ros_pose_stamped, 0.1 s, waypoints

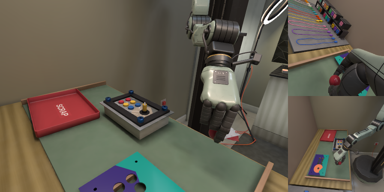R 324 582 915, -1 0 -100, 54 84 -1, 14, tips 19 33 148, 20 79 150, 8 54 76, -13 51 68. Base. Camera 608 860 1166, -26 -87 -41, -96 27 3
pose: {position: {x: 0.3244, y: 0.5815, z: 0.9147}, orientation: {x: -0.279, y: -0.960, z: 0.003, w: 0.004}}
gripper: {position: 0.0144}
thumb: {thumb_x: 0.0190, thumb_y: 0.0327, thumb_z: 0.1484}
index: {index_x: 0.0203, index_y: 0.0789, index_z: 0.1500}
middle: {middle_x: 0.0080, middle_y: 0.0536, middle_z: 0.0763}
ring: {ring_x: -0.0133, ring_y: 0.0507, ring_z: 0.0679}
base: {forward: 0.0000, left: 0.0000, turn_left: 0.000}

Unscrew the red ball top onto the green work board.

pose: {position: {x: 0.3180, y: 0.5927, z: 0.8898}, orientation: {x: -0.373, y: -0.928, z: 0.001, w: -0.001}}
gripper: {position: 0.0007}
thumb: {thumb_x: 0.0207, thumb_y: 0.0448, thumb_z: 0.1456}
index: {index_x: 0.0222, index_y: 0.0655, index_z: 0.1464}
middle: {middle_x: 0.0080, middle_y: 0.0536, middle_z: 0.0762}
ring: {ring_x: -0.0133, ring_y: 0.0507, ring_z: 0.0678}
